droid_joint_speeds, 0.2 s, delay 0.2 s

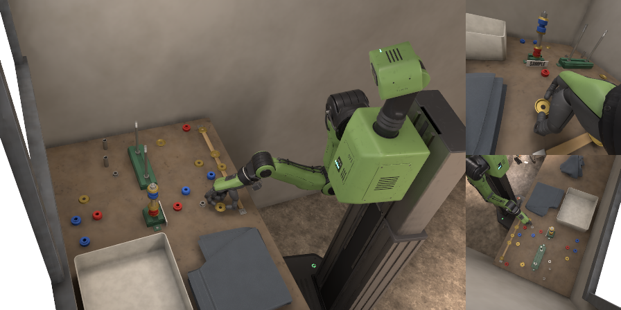R joints -13 0 131 -76 30, 419 -142 822, 15 29 -94, 92 -39 2, 19, tips 16 22 107, 17 68 108, 6 44 69, -10 41 61. Torso joints 687. Base. Camera 694 774 2109, -21 -65 -73, -98 18 11

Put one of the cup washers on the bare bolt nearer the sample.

[0.62, 0.23, -0.16, -0.45, 0.43, 0.84, 0.000, 0.000, 0.000, 0.000, 0.000, 0.000, 0.000, 0.000, 0.000, 0.000, 0.000, 0.000, 0.000, 0.000, 0.000, 0.00]
